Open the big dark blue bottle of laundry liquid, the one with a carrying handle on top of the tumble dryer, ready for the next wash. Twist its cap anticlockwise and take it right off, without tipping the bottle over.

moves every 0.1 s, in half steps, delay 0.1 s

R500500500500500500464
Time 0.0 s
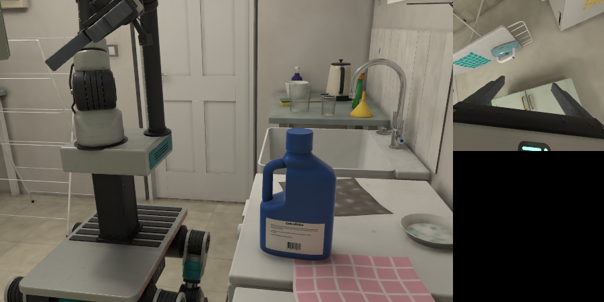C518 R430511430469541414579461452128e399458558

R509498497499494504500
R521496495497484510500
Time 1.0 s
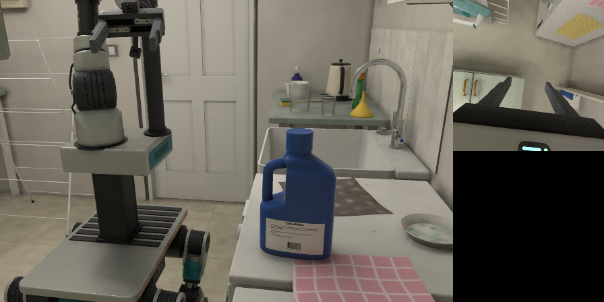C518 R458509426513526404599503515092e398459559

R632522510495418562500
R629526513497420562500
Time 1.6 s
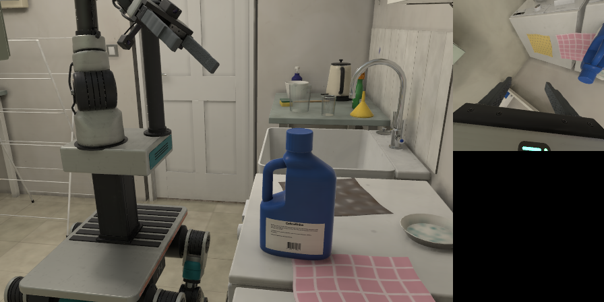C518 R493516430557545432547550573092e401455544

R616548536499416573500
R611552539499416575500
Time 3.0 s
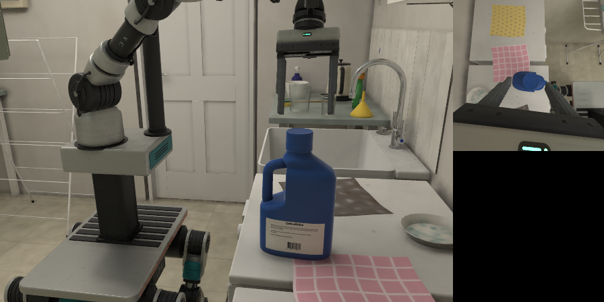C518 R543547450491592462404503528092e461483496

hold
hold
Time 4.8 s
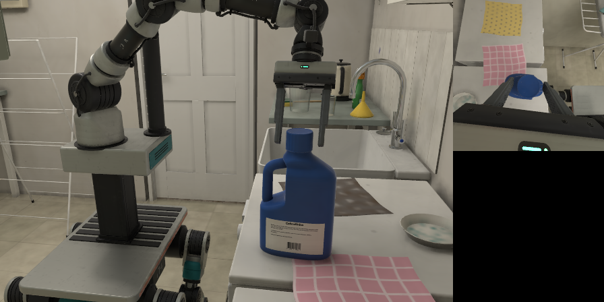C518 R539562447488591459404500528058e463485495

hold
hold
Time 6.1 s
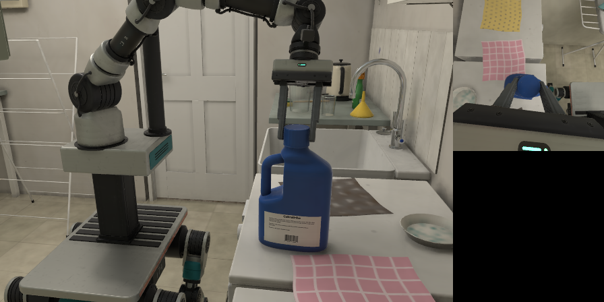C518 R538562454488591460404500528057e461482498

R500508502
R498510498
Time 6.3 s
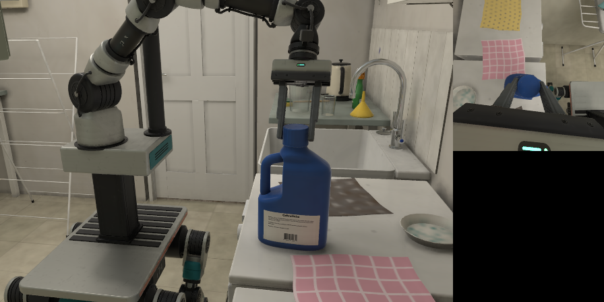C518 R538562456488591460404499528057e462482498

hold
hold
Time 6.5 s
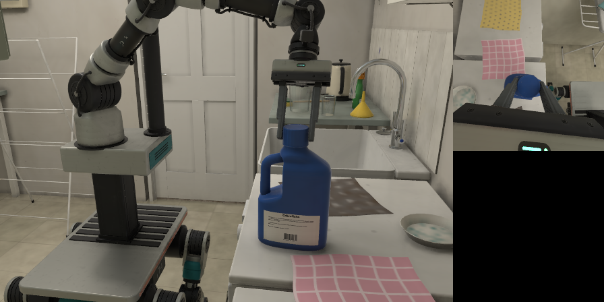C518 R538562456488591460404499528057e462482498

hold
R500500500500500500500
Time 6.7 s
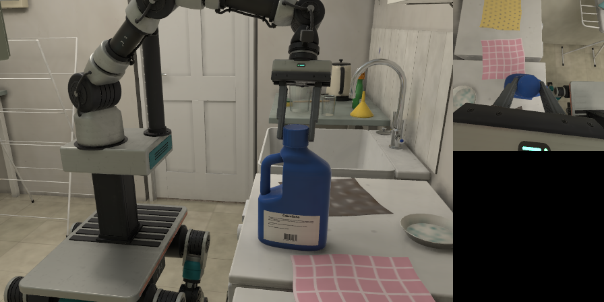C518 R538562455488591460404499528057e462483498

hold
hold
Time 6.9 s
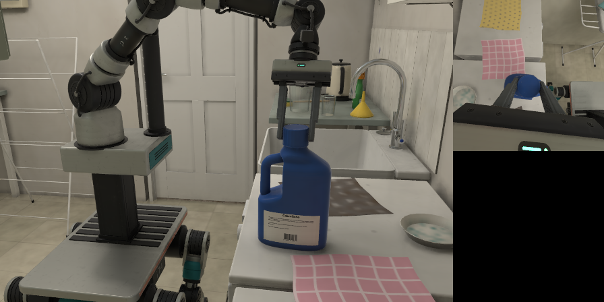C518 R538562455488591460404499528057e462483498

hold
R500500500500500500529
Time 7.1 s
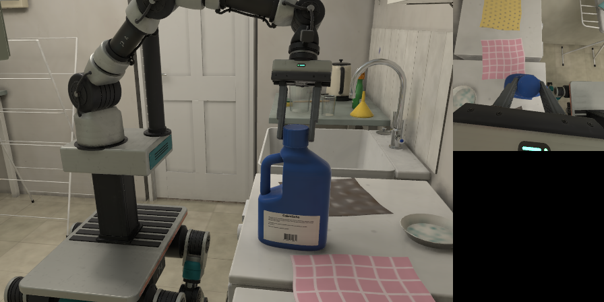C518 R538562455488591460404499528057e462483498

hold
hold
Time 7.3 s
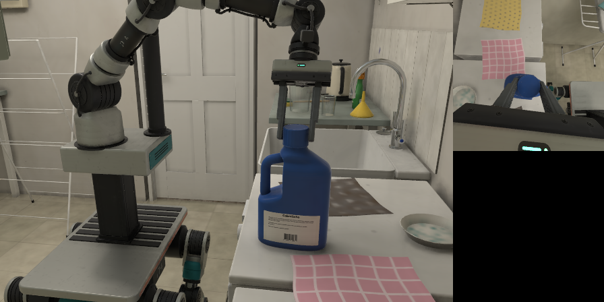C518 R538562455488591460404499528072e462483498

hold
R500500502499506496500
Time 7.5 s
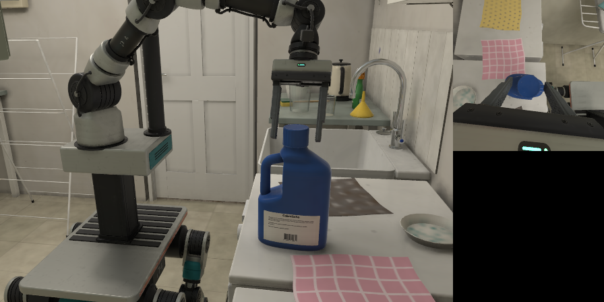C518 R538562455488591460404499528086e462483498

R500498502496522487500
R499496504493538481500
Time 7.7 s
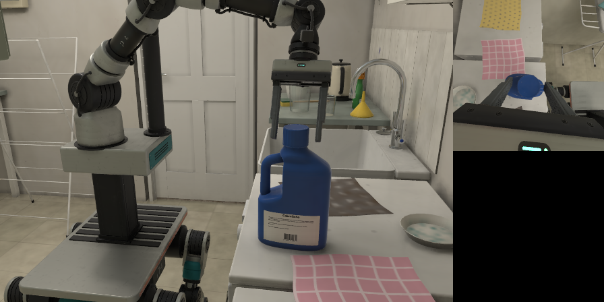C518 R538562455488591460404500529086e462483498

R499494504491550476500
R497494504492554474500
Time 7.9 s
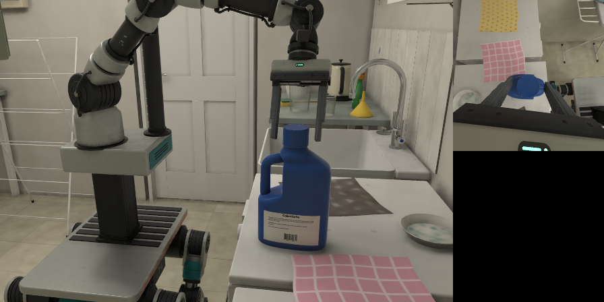C518 R538562456489591460407505537086e461482499

R498494502492556473500
R498494502492556473500
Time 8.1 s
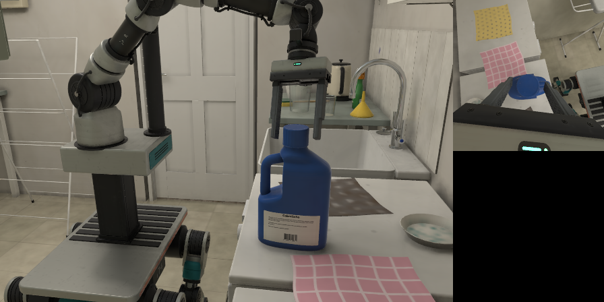C518 R538561456489591459417514554086e461480501

R500492502494556473500
R500492502494554473500
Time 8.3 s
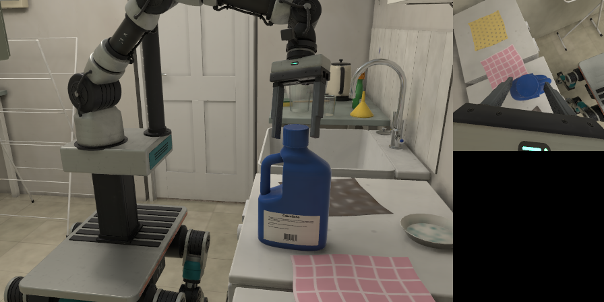C518 R538561456490591459428522566086e460480502

R500492502494554473500
R498496502493548477500
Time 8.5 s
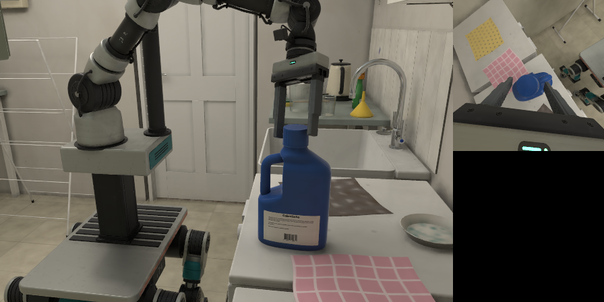C518 R538560456490591459441528576086e460479503

R500498502496532485500
hold
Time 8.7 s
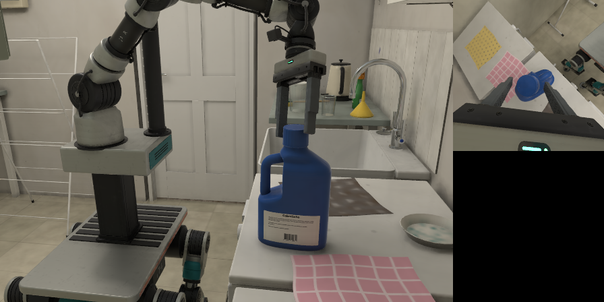C518 R538560457491591459452532582086e460479503

hold
hold
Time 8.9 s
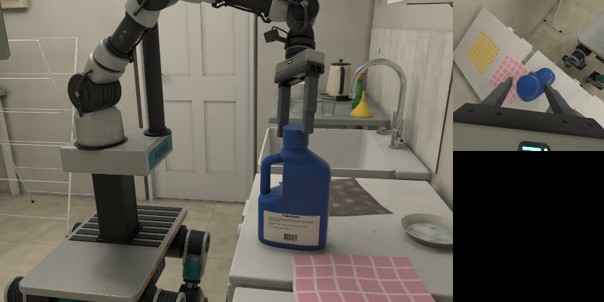C518 R538560457491591459458534584086e460479504

hold
R500500500500500500460
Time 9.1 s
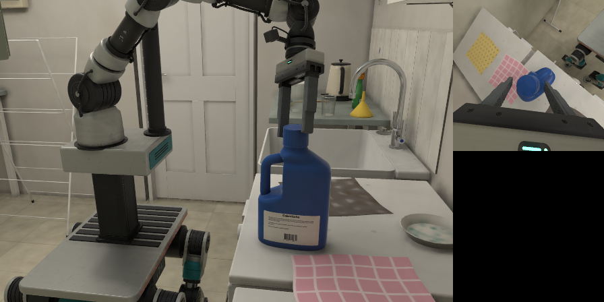C518 R538560457490591459459534584086e460479504

R500500500500500500460
R500500500500500500471
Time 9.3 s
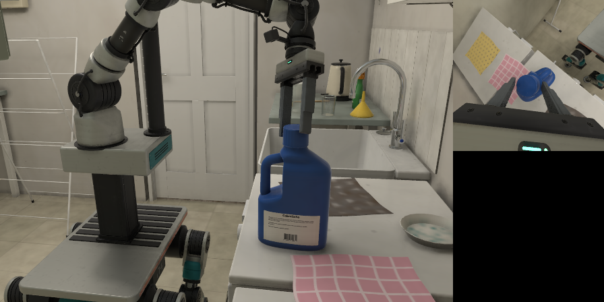C518 R538560457490591459459534584063e460479504

hold
R500502500
R500512500
R500522498
R500530498
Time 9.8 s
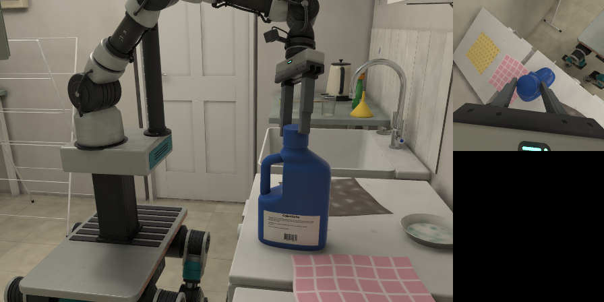C518 R538560457491591459459534584063e460479504

R500538498
R500542498
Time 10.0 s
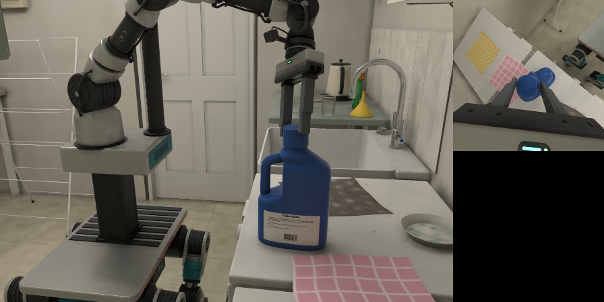C518 R538560457491591459458534584063e461479504

R500544498
hold
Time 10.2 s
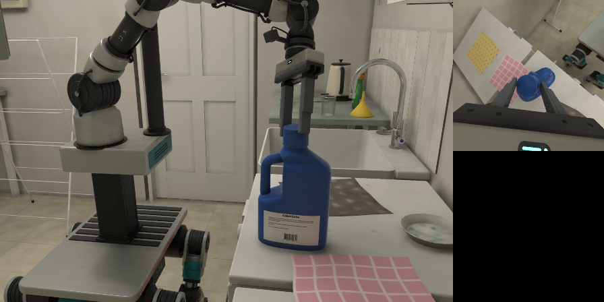C518 R538560457491591459458534584063e461479504

hold
R500552498
R500558498500500500500
R502560498500498500500
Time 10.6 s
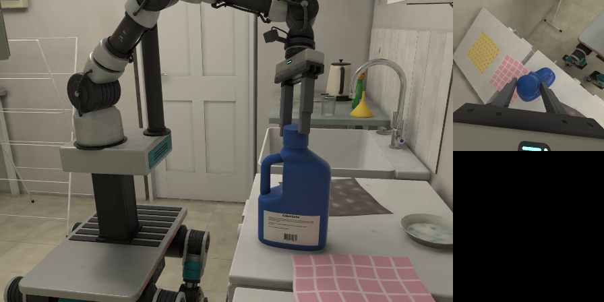C518 R538560457491591459458534584063e461479504

R502560498502492500500
R502560498502488502500
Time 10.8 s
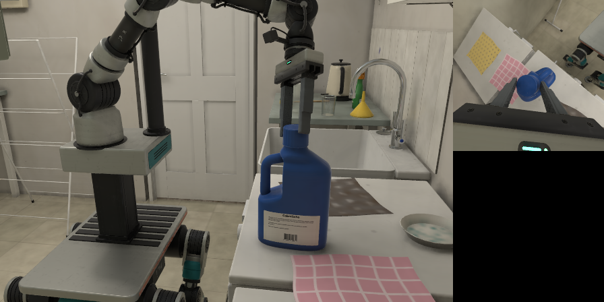C518 R538560457492590458459536584063e460479504

R502560498504482503500
R502560498503478505500
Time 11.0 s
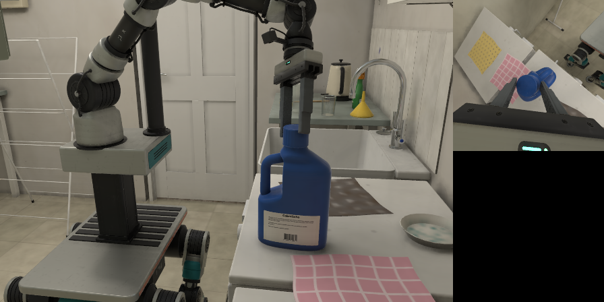C518 R538560457493590457458536583064e460478504

R500560498503476505500
R500558500503476507500
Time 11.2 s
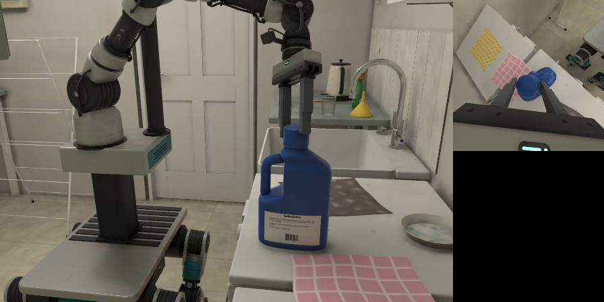C518 R538560456496590457453537580064e458476504

R498558500503478507500
R498560498503478507500
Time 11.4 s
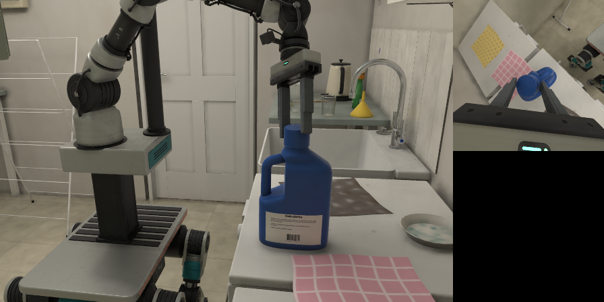C518 R539560456498590457450537578064e457476504

R496560497503478507500
R496560497503476509500
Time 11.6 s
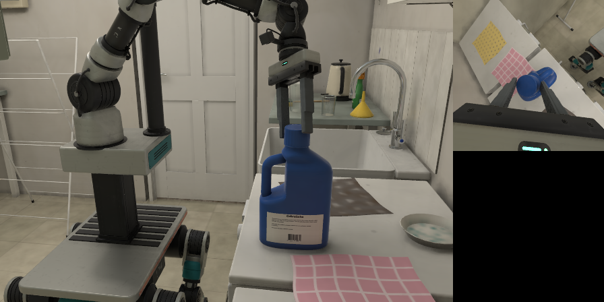C518 R539560456501590456446537575064e455474504

R496560497503476509500e495502481
R496560497503476509500
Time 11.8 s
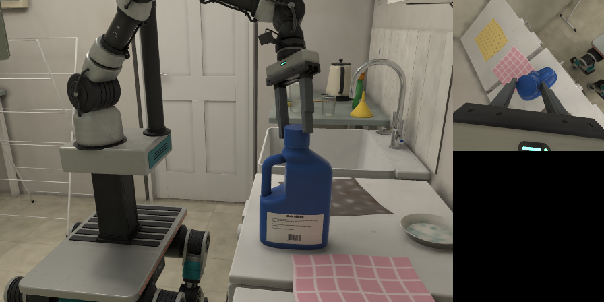C518 R539560456504590456442537572064e454473504

R496560497503478509500
hold
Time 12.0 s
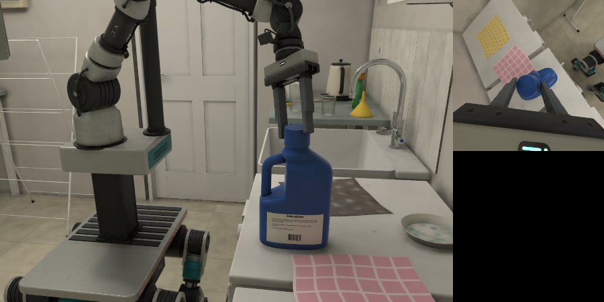C518 R539560456505590456439537570064e453473503

R496560497503488509500
hold
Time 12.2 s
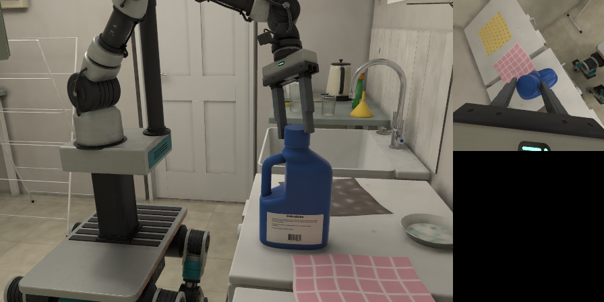C518 R539560456507590457436537567064e452472503

hold
hold
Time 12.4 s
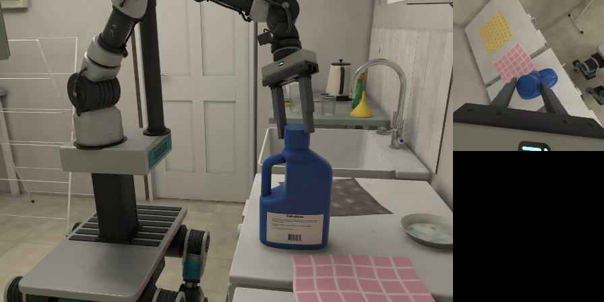C518 R539560456508590457435537566064e451472503

R496560497503490509500
R496560497503484509500
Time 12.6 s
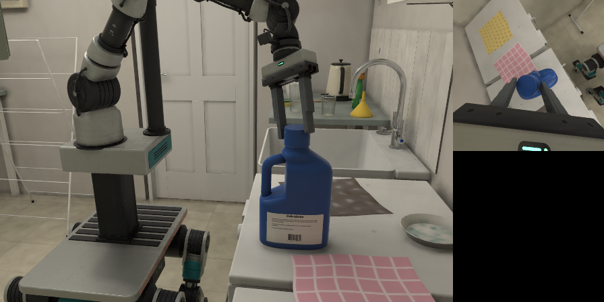C518 R539560456508590457435537566064e451472503

R496560497503480509500
R496560497503478509500
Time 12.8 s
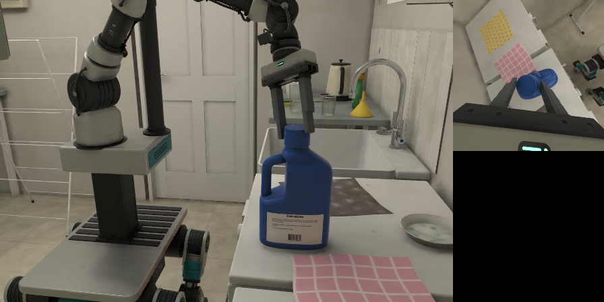C518 R539560456509590457433537564064e451472503

R496560497503476509500
R496560497503474509500
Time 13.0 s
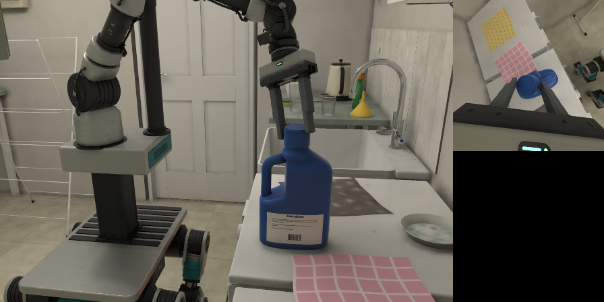C518 R539560456511590457430537561064e450471502

R498558498503470509500
R498556498503468509500
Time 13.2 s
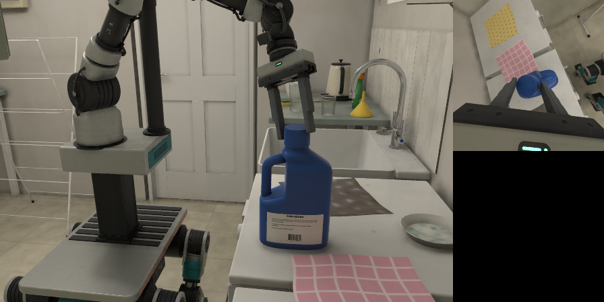C518 R539560456513590458426537556064e448470502

R498554498503462509500
R498552498503456507500
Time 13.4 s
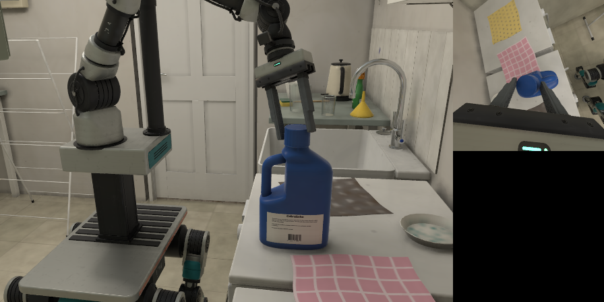C518 R539560456517590459422537549064e446469502

R498550498503446507500
R500546500503436507500
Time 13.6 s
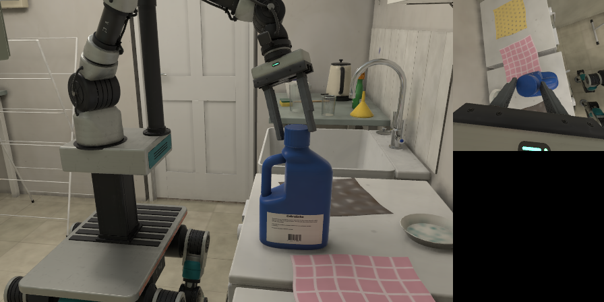C518 R539560456521589460416537540064e444468501

R500542500503430509500
R500540500503424509500
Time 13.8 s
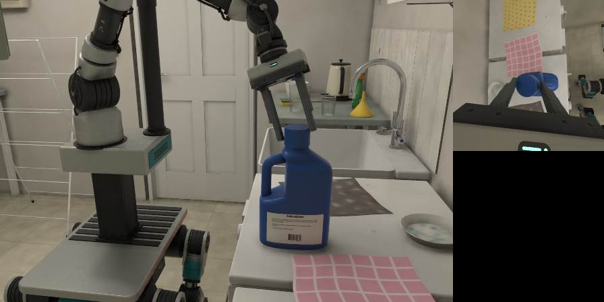C518 R540560456529589465410537521064e438467499

R500536500503422509500
R500532502501420508500
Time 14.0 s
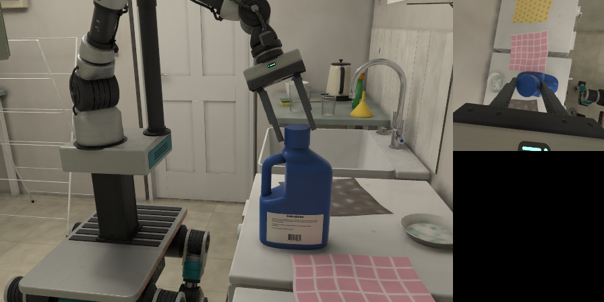C518 R540560456534589470407537506064e436466497

R500528502501420508500e468532418
R500526502501420508500
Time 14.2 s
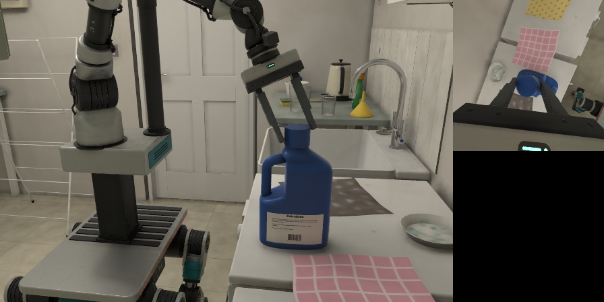C518 R540560456539589478408537486064e433467493

R499522504501420508500
R499522504501420508500
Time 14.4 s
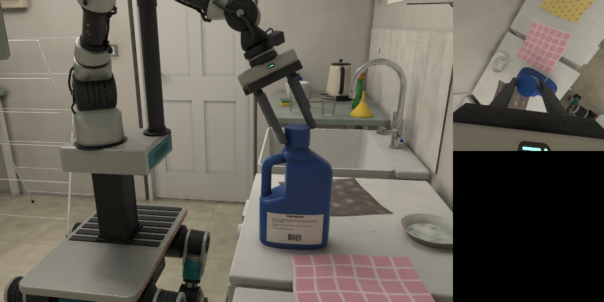C518 R540560456544589489415537461064e428471483

R499520504499420506500
R497520504499420506500
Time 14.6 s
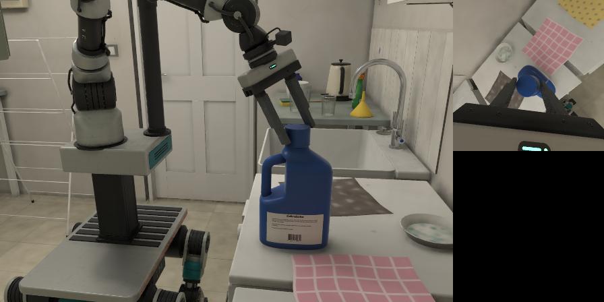C518 R541560456544590496423536448064e427473479

R497520506499420504500
R497520506499420504500e521580426
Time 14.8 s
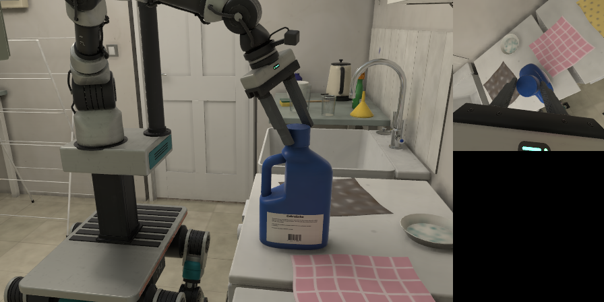C518 R541559457544590506436535432064e426478473

R497520506499420504500e532582436
R495520505499422504500e542580448
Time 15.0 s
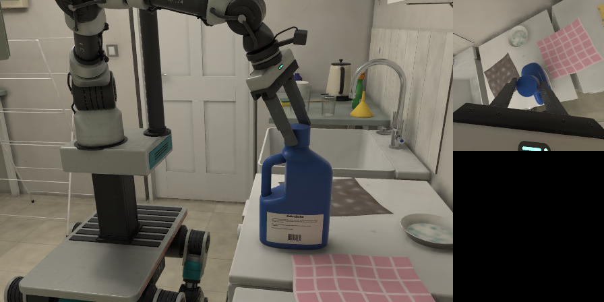C518 R541559457540590517457535417064e428487464

R495514503499432504500
R495510503497446504500
